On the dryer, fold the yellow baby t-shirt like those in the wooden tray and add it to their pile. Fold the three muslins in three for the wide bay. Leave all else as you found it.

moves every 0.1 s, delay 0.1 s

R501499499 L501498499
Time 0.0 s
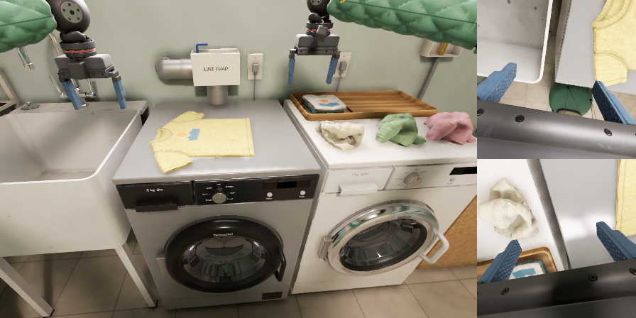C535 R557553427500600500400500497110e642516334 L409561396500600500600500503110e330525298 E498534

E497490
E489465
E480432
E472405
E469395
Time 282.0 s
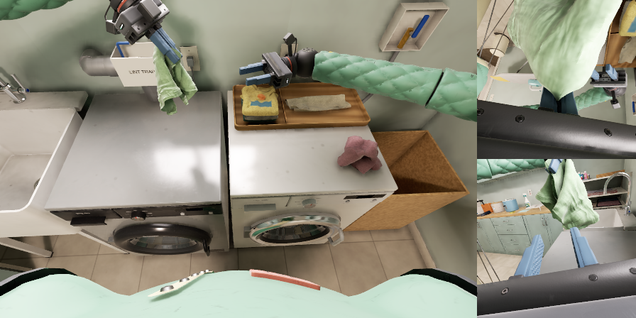C557 R506606391407494463464494593040e651583330 L467582375561574472541500591002e333545314 E500556

R491505490502506503500 L509494497500490500500
R491505489502506503500 L510493497500490500500
R491506489501506503500 L510493497500490500500
R491506489501506503500 L510494497500490500500
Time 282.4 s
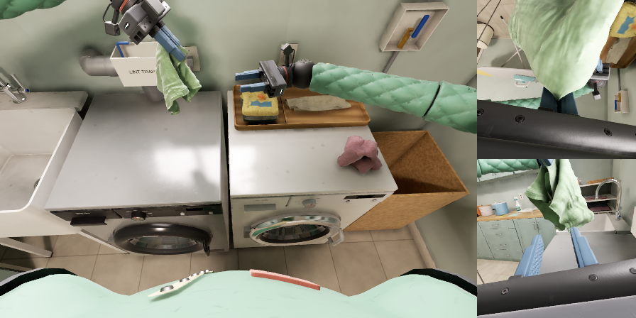C557 R501609387404490472473490596040e653590325 L471579374564574483526500597002e332543312 E500556

R490506489501506504500 L510494497500490500500e503494503
R490506489501506504500e496517496 L510493498501490500500e502493503
R491507489501506503500e496516496 L509493498501490500500e502494503
R491505489502506503500 L510492497500490500500
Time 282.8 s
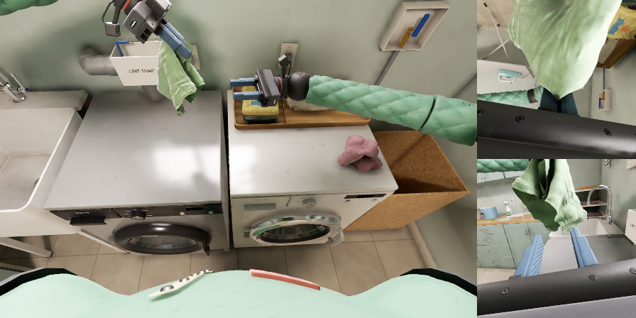C557 R497612383403486479481488597040e653595323 L475577374566574491514500599002e331541312 E500556

R491506489502505503500 L510494497500490500500
R491505490501505503500 L510494497500490500500
R492505490501506503500 L509494497500490500500
R492505490501506504500 L509494497500490500500
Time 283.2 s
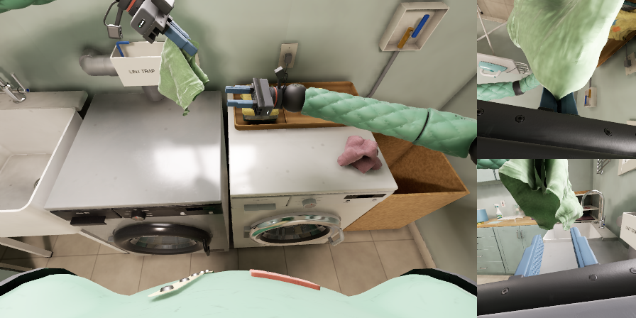C557 R493615379402482488490485598040e652604319 L479575373567574502497500600002e331537311 E500556

R493504491502506503500 L509494497500491500500
R494504492502506503500 L509494498500491499500
R495503494501506503500 L509495497500492500500
R496502495501506504500 L508495497501492500500
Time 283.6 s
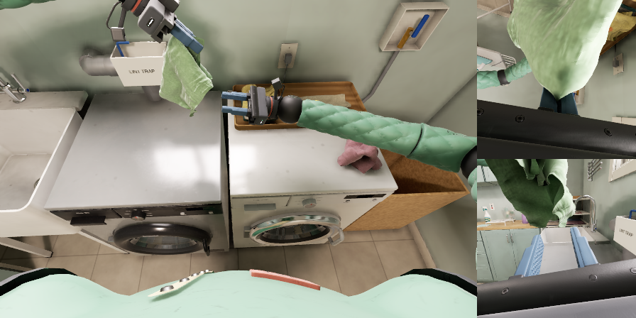C557 R490617376402478496500483598040e651613314 L482573373566574510485500599002e332534312 E500556

R497501495501505504500 L508495498501493500500e506489506
R498501496501505503500 L508495497500495500500e507474504
R499499498501504502500 L507496497500496500500e511458502
R501499499501504502500 L504496499500496501500e511453499
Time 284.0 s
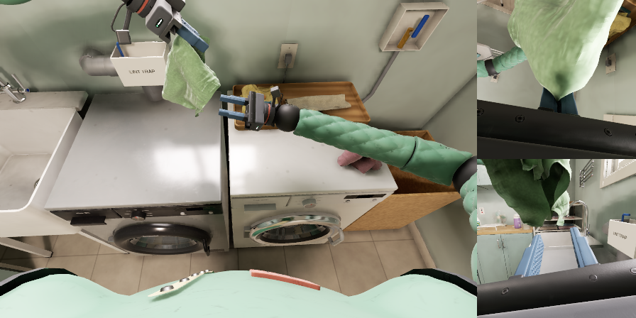C557 R489618375403474502507481598040e650620309 L485572372566574516477500597002e334524312 E500556

L501497499500497501500e508469499
Le505491503
L500499499
hold
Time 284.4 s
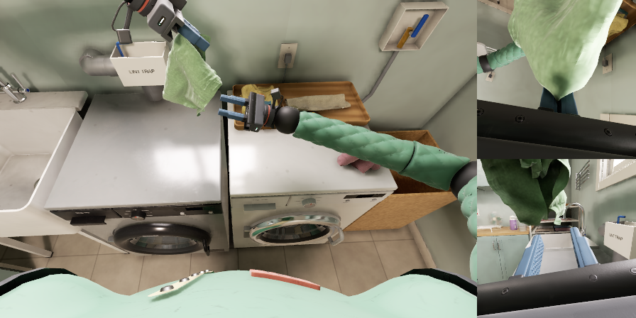C557 R489618376404473504509481598040e649622308 L485571373565574517474500597002e335515311 E500556

hold
hold
hold
hold
